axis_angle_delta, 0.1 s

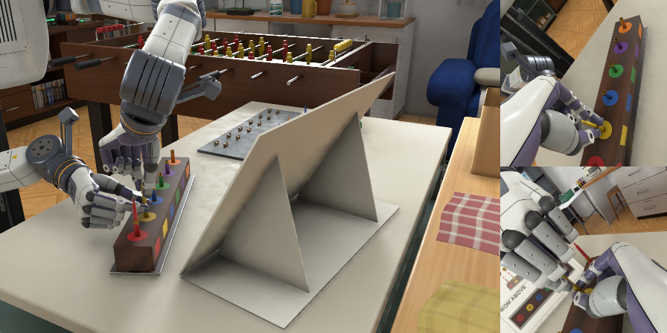R 510 34 73, 77 58 -27, 60 -80 0, 0, tips 16 37 124, 17 55 126, 7 45 63, -11 43 56, -22 42 51. L 514 38 109, 0 0 -100, 97 -23 0, 4, tips 15 -32 124, 16 -61 125, 6 -42 73, -10 -40 66, -22 -39 60. Base. Camera 1098 -397 448, -58 71 -40, 78 63 0

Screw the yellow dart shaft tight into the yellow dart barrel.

right position: 0.0 0.0 0.0; rotation: -0.92 0.19 -0.33 0.1; thumb: 0.1 1.1 -0.3; index: 0.1 -1.1 -0.4; middle: 0.0 0.0 0.0; ring: 0.0 0.0 0.0; little: 0.1 -0.1 0.1
left position: 0.0 0.1 0.0; rotation: -0.02 -0.01 1.00 26.5; gripper: 0.4; thumb: 0.0 0.0 0.0; index: 0.0 0.0 0.0; middle: 0.0 -0.1 0.1; ring: 0.0 0.0 0.0; little: 0.0 0.0 0.0
